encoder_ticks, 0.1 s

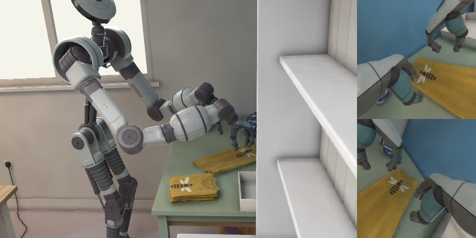R joints 52 23 -36 82 49 -68 -17, 797 -86 905, 3 0 -100, 70 71 2, 48, tips 21 24 153, 29 92 155, 6 92 154. L joints 35 12 -27 104 2 -87 35, 705 72 908, 3 -2 -100, -99 -10 -3, 48, tips 21 -24 153, 30 -93 154, 6 -92 154. Torso joints 549. Base. Camera 970 -1756 1685, -27 90 -35, 96 26 -7
2642,2307,1639,2976,2608,1278,1855,48,21,24,153,29,92,155,6,92,154,2446,2189,1737,3237,2068,1061,2442,48,21,-24,153,30,-93,154,6,-92,154,549,0,0,2048

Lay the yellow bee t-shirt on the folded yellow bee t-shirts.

2669,2292,1625,2916,2683,1272,1733,48,22,23,153,29,92,155,6,92,154,2453,2188,1705,3229,2034,1028,2515,48,21,-24,153,30,-93,154,6,-93,154,549,0,0,2048
